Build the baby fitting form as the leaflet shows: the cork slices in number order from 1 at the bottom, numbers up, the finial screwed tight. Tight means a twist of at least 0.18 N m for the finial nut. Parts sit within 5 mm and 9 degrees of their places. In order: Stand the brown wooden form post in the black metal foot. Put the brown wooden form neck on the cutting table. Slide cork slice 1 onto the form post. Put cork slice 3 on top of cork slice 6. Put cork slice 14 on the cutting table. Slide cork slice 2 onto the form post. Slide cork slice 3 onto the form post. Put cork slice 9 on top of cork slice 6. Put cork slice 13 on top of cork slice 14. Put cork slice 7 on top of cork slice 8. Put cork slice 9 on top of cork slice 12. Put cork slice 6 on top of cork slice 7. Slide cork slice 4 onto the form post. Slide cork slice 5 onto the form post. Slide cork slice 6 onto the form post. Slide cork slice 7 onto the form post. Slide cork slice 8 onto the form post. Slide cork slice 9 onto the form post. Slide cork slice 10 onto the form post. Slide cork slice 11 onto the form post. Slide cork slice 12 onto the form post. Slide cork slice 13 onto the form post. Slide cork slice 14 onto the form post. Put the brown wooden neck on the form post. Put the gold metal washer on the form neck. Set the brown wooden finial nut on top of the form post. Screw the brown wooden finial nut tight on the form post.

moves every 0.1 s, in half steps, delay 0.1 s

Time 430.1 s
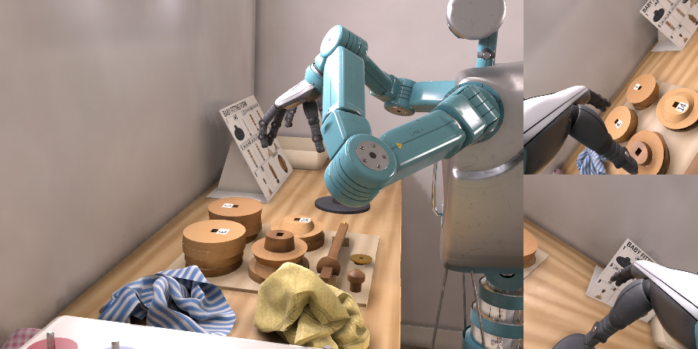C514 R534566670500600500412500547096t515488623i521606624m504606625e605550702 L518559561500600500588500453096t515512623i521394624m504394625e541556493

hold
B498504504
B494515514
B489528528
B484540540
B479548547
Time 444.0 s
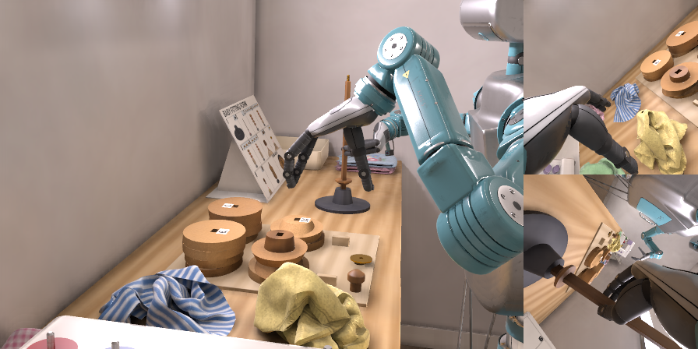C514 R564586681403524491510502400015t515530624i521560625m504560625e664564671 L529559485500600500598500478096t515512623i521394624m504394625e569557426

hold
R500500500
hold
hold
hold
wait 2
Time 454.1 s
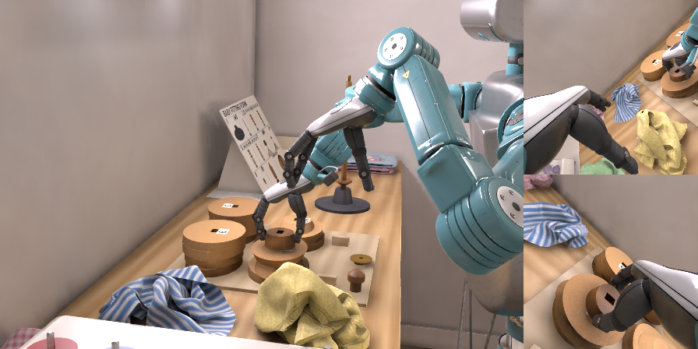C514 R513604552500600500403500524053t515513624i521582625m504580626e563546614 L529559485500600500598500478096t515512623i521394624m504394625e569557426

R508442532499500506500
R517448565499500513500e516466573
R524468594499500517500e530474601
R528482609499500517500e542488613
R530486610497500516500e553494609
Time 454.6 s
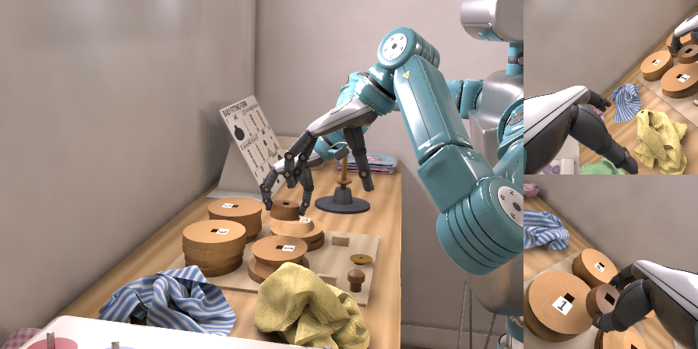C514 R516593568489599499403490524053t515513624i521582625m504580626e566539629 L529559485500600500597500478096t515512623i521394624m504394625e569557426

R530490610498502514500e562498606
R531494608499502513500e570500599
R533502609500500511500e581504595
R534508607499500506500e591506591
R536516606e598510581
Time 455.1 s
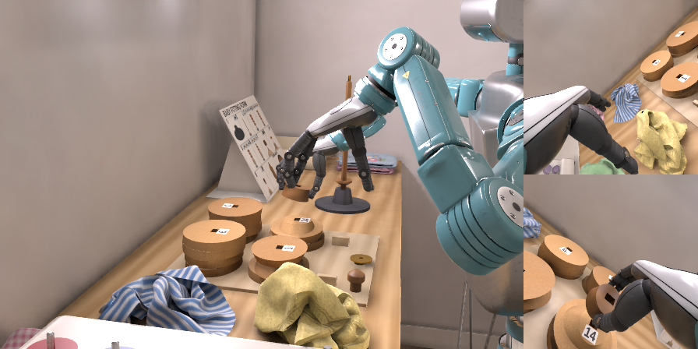C514 R524591597476597497406478525053t515513624i521582625m504580626e584539657 L529559485500600500597500478096t515512623i521394624m504394625e569557426

R538526602e599510568
R538538598501500494500t500519497i500487498m501492498e595510553
R538550591501500487500e587510541
R539564581504500482500
R537572569504500476500
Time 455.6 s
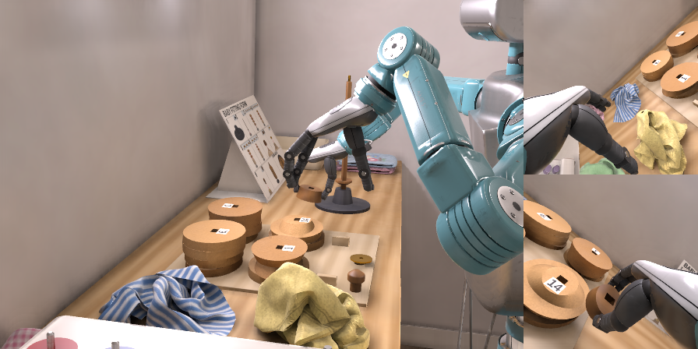C514 R535601623482598497405483525053t515513624i521581625m504580625e609541674 L529559485500600500598500478096t515512623i521394624m504394625e569557426

R529572552503500473500
R523562537503500477500
R513536519502500486500
hold
hold
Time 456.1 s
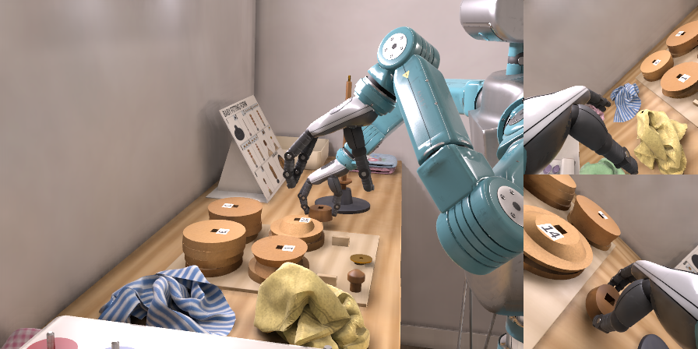C514 R542616633500600500403500524053t515513624i521581625m504580625e616544676 L529559485500600500598500478096t515512623i521394624m504394625e569557426

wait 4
R501500498
hold
hold
hold
R498514499502500501500
R498528499
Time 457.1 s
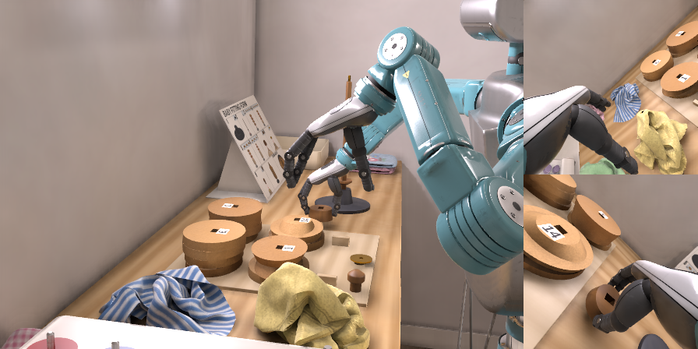C514 R542616633500600500403500524053t515513624i521581625m504580625e616544676 L529559485500600500598500478096t515512623i521394624m504394625e569557426

R500528500
R500520500502500501500
R500510500e494496499
R500504500e496492500
Re498498499
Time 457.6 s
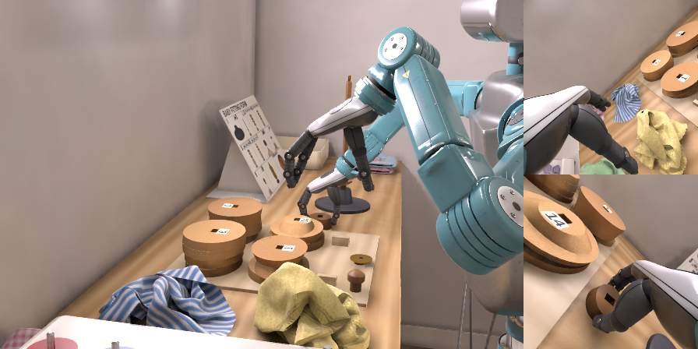C514 R541622633499600502403499524053t515513624i521581625m504580625e614546675 L529559485500600500598500478096t515512623i521394624m504394625e569557426

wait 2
Rt501515498i499491499m500494499
Rt500505500i500497500m500498500
Rt500499500i500501500m500501500
Rt500499500i500501500m500501500
Rt500499500i500502500m500502500
Rt500498500i500502500m500503500
Rt500495500i500506500m500506500
Rt500489500i500510500m500511500
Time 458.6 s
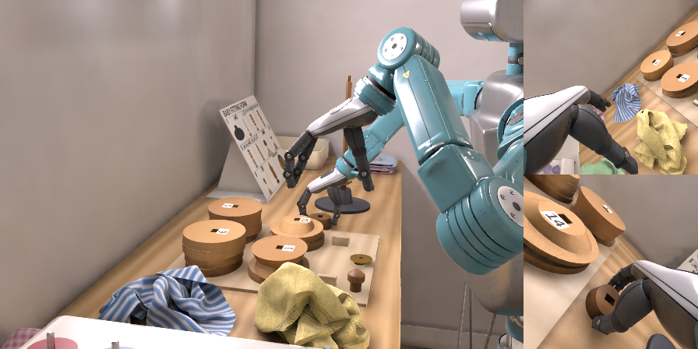C514 R541621633499600502403499524058t515510624i522583625m504582626e613546675 L529559485500600500598500478096t515512623i521394624m504394625e569557426

Rt500486500i500515500m500515500
Rt501484499i500513500m500517500
Rt501483497i500517497m500518498
Rt501487495i500516494m500517495
Rt500489495
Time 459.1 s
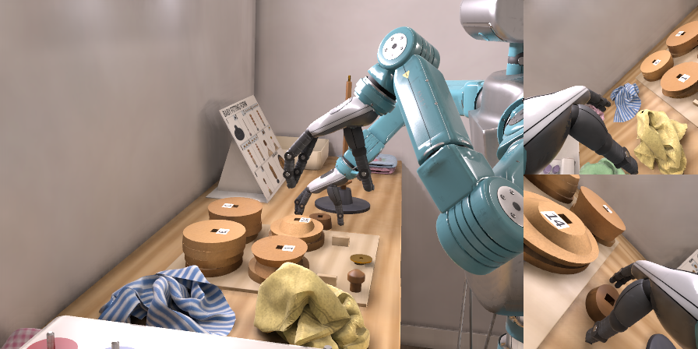C514 R541621633499600502403499524096t515490624i522602625m504603626e614546675 L529559485500600500598500478096t515512623i521394624m504394625e569557426

hold
hold
hold
hold
R500498500
R499492497
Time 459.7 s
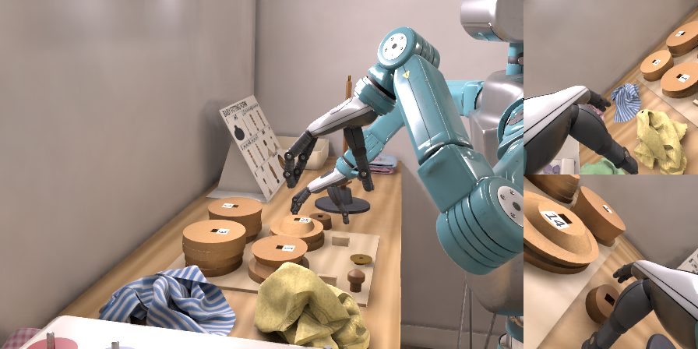C514 R541621633499600502403499524096t515480619i522614619m504614621e614546675 L529559485500600500598500478096t515512623i521394624m504394625e569557426

R496466489499502502500
R492440474497502507500
R483438444492502514500
R474450416490504517500
R469464401490504517500e427502468
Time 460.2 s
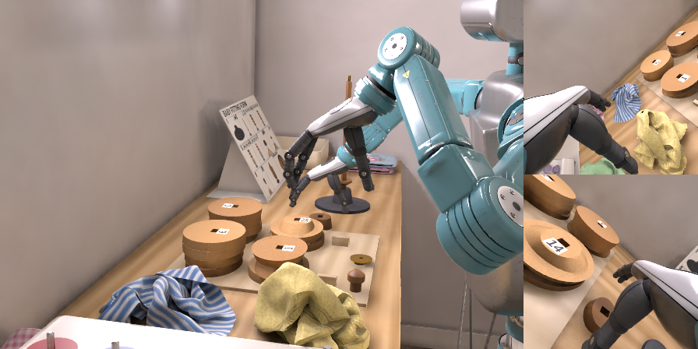C514 R539611627494600499404494526096t515480619i522614619m504614621e612544675 L529559485500600500598500478096t515512623i521394624m504394625e569557426

R467470398490504517500e418502459
R465474397490504513500
R464478394490506507500
R464484394492506503500e412508426
R464490394493506501500e417504420
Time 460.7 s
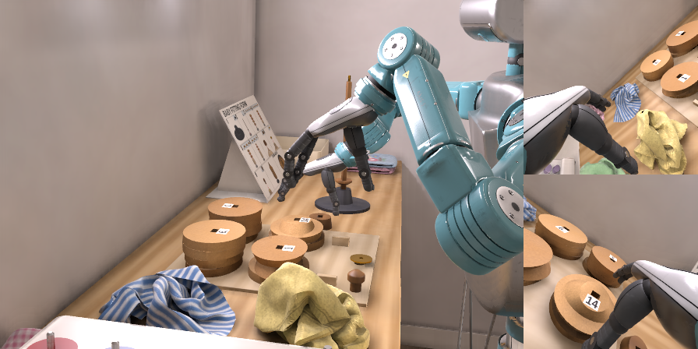C514 R530603599481598490406485531096t515480619i522614619m504614621e590546663 L529559485500600500598500478096t515512623i521394624m504394625e569557426

R462494393494506499500e423508411
R462498393495506496500e431510404
R462500393495506491500e440510399
R463502396495506491500e450508397
R467506407497504492500e463508407
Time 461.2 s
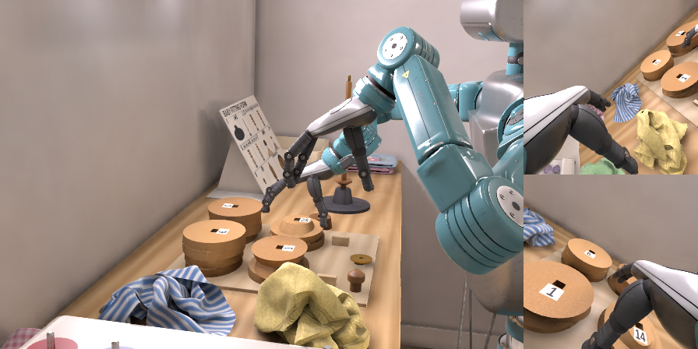C514 R520602571484598486408490537096t515480619i522614619m504614621e571548638 L529559485500600500598500478096t515512623i521394624m504394625e569557426

R472506424497504492500e476506421
R484502458
R495500487
hold
R499500502500500500500
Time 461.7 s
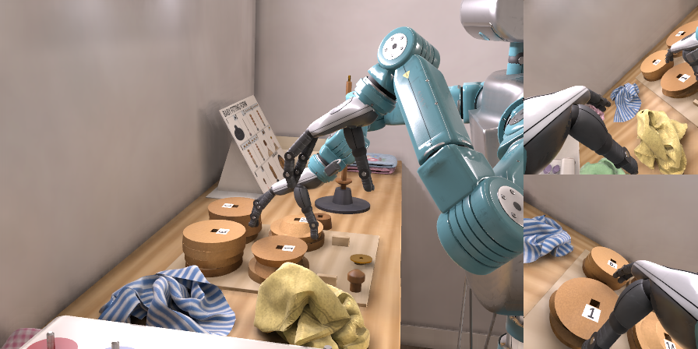C514 R514603555489598485409496540096t515480619i522614619m504614621e565549621 L529559485500600500598500478096t515512623i521394624m504394625e569557426

R500500500
R500502500
R499518502500508500500
R499536502500514500500
R500546500500510500500
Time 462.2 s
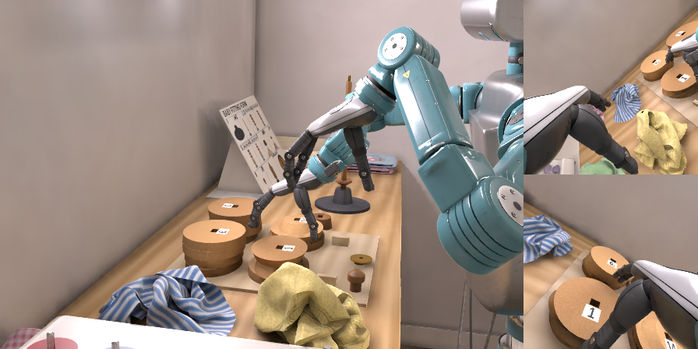C514 R514604555489598485410496542096t515480619i522614619m504614621e565550621 L529559485500600500598500478096t515512623i521394624m504394625e569557426

R500544500500504500500
R500530500500502500500
hold
hold
hold
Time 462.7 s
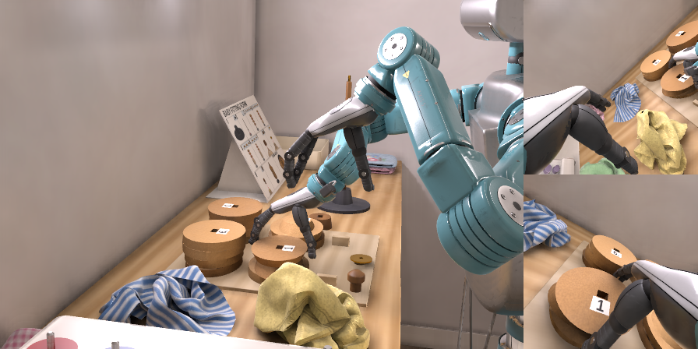C514 R514613555488598486412496547096t515480619i522614619m504614621e565556619 L529559485500600500598500478096t515512623i521394624m504394625e569557426

Rt500507504i499493504m500494504
Rt500512506i499488506m500488505
Rt500513505i500486505m500487504
Rt500503501i500498500m500487501
Rt500505502i500495502m501500500
Rt500514504i499492503m501500500
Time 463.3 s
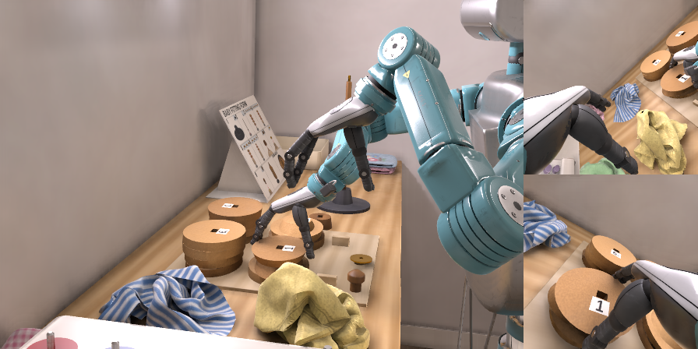C514 R514613555488598486412496547096t515483621i522610622m504603625e565555619 L529559485500600500598500478096t515512623i521394624m504394625e569557426

Rt500523506i499486505m501498501
Rt501528506i499482505m500493501
Rt501525505i499481505
R500500500i499481506
R500498500
R500492500
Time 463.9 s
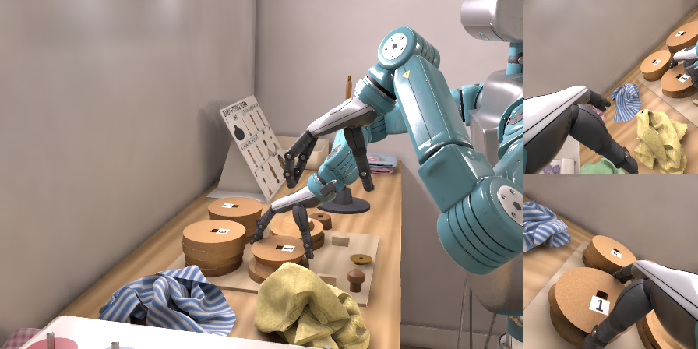C514 R514613555488598486412496547096t515486622i522611622m504604625e565555619 L529559485500600500598500478096t515512623i521394624m504394625e569557426

R500484500
R500466504e497476507
R502442514e497462521
R510430537500496500500e505458544
R517432566500494500500e518460573
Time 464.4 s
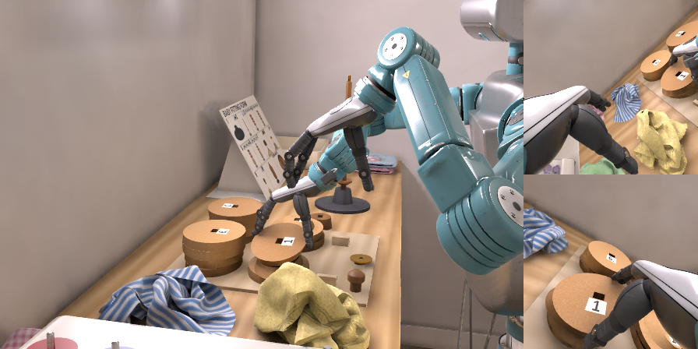C514 R514605556488598486412496547096t515487622i522607624m503604626e565551621 L529559485500600500598500478096t515512623i521394624m504394625e569557426

R521436586500494500500t499520503i498492501m503482500e530462590
R523438591501492498500t500513502i499492501m501491500e538462591
R524440589501492498500t500510500i500493500m500494500e545464590
R500502496500500500500t500485497i501509497e498502495
R488528458t500487497i501507497
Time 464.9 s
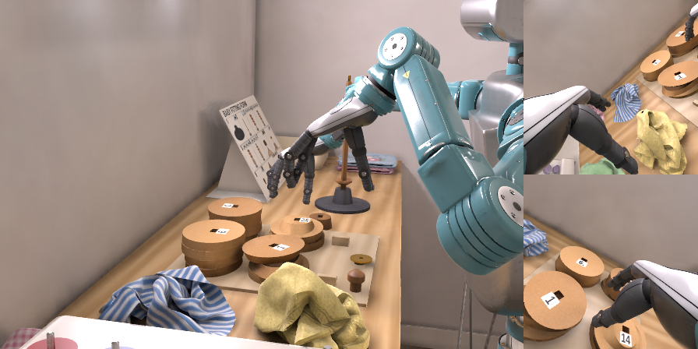C514 R520588577489598485409496541060t515514628i520587628m504591626e573541643 L529559485500600500597500478096t515512623i521394624m504394625e569557426

Rt500486497m500500499
Rt500497498i500499499
Rt500499500i500499500m500499500
Rt500508501i500494501m500497500
R496494479503504497500t500504501i500498500m500501500
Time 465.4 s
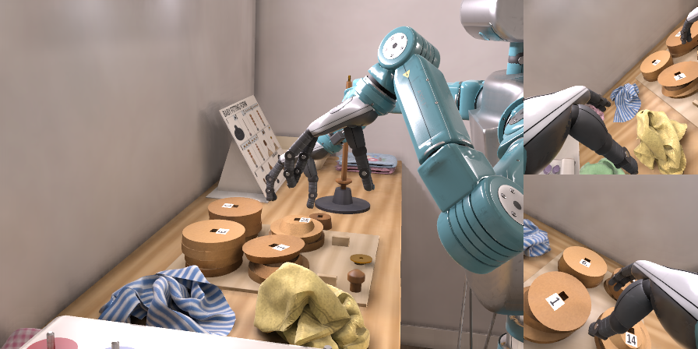C514 R519591572488598485410496543075t515501624i521593625m504590625e570543638 L529559485500600500597500478096t515512623i521394624m504394625e569557426

R491488457509510495500t500491498i500510498m500513498
R484508443506518496500t500480495i500522494m500520497
R477544439500528500500t500476494i500521494m500520497
R477564453497530503500t500484495m500514497e482536422
R481560468496524505500t500491497i500505498m500508498
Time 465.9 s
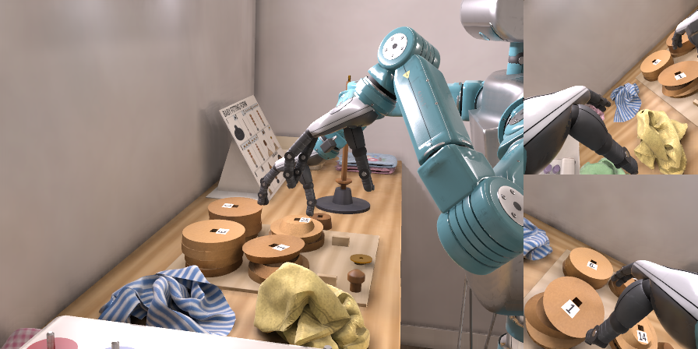C514 R515594561489599489416497554096t515488622i521609621m504607623e565545622 L529559485500600500598500478096t515512623i521394624m504394625e569557426

R488540484496514505500
hold
R498502499
hold
hold
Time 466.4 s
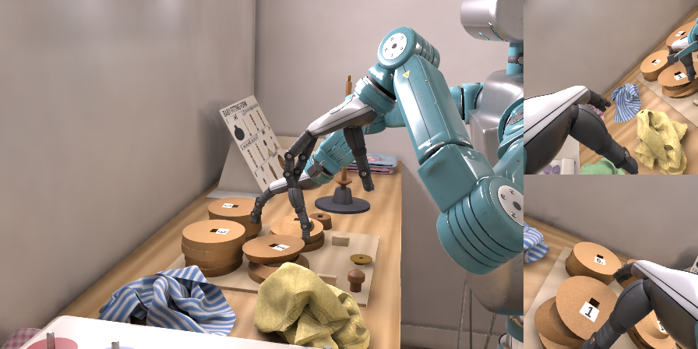C514 R512603557486598489423496564096t515480619i521613619m504614621e564550615 L529559485500600500598500478096t515512623i521394624m504394625e569557426

R500514500500504500500
R497534501500510500500
R498546499500510500500
R500546500
R500532500
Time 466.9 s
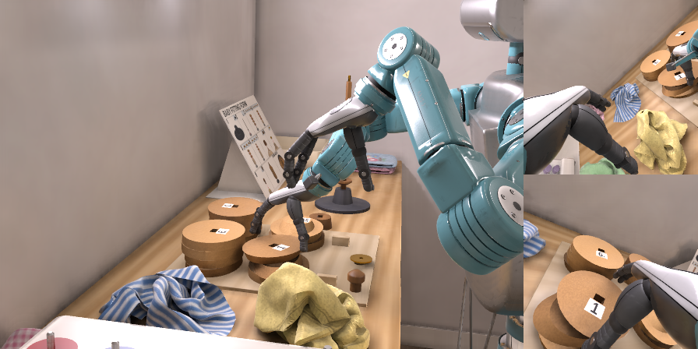C514 R512610557485598489427496568096t515480619i521613619m504614621e564554613 L529559485500600500598500478096t515512623i521394624m504394625e569557426

hold
hold
hold
Rt500505503i500498502m500496503
Rt500510505i500492505m500490504
Rt500513506i500489506m500487504
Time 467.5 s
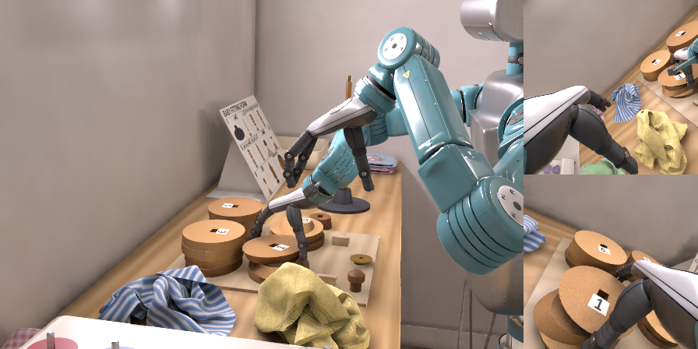C514 R512613557485598489427496568096t515481620i521613620m504613622e564556612 L529559485500600500598500478096t515512623i521394624m504394625e569557426

Rt500503501i500496501m500487502
Rt500500499i500498501m500490501
Rt500510503i500492503m500499500
Rt500519506i499488505m500499501
Rt500528507i499483506m500497501
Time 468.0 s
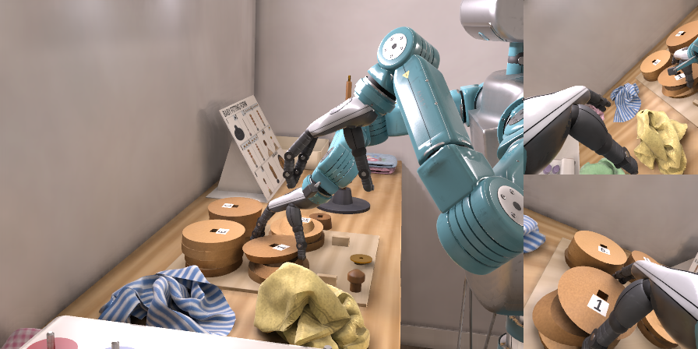C514 R512613557485598489427496568096t515483621i522610622m504602625e564556612 L529559485500600500598500478096t515512623i521394624m504394625e569557426

Ri499481506m500494501
hold
R500500500i499482505
R500496500
R500488500
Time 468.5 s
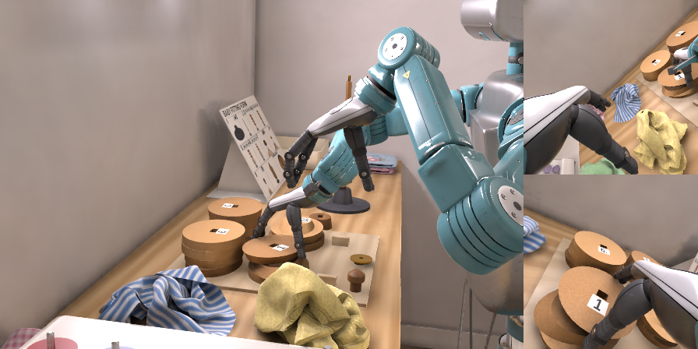C514 R512612557485598489427496568096t515484622i522611622m504602626e564556612 L529559485500600500598500478096t515512623i521394624m504394625e569557426

R499474502e497480503
R501446503e494464508
R505426513500498500500e497456523
R513422541500492500500
R519428570500486500500i499480506m501493500
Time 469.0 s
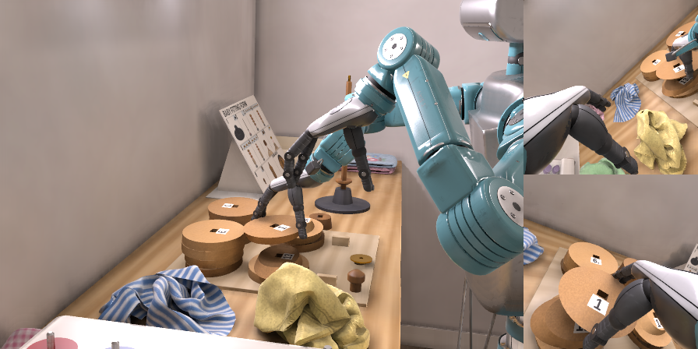C514 R513600559485598489426496567096t515485622i522611622m504603626e563549615 L529559485500600500598500478096t515512623i521394624m504394625e569557426

R525436586500482500500
R526438588500482500500e538462607
R528440589501482498500e547462602
R528440589501482498500e556466597
R528440591501482498500e564472592
